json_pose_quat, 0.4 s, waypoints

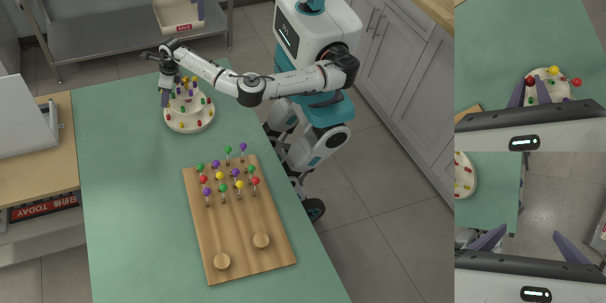R 370 -420 232, 0 0 -100, 0 -100 0, 128. L 603 -19 125, 18 -13 -97, -35 -94 6, 25. Base. Camera 676 1048 1148, -18 -59 -79, -96 29 0
{"right": {"position": [0.370, -0.420, 0.232], "rotation": [0.000, -1.000, 0.000, 0.000], "gripper": 0.128}, "left": {"position": [0.603, -0.019, 0.125], "rotation": [0.049, 0.979, -0.172, 0.101], "gripper": 0.025}, "base": [0.000, 0.000, 0.000]}

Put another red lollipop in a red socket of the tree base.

{"left": {"position": [0.604, -0.018, 0.109], "rotation": [0.049, 0.979, -0.173, 0.101], "gripper": 0.019}}
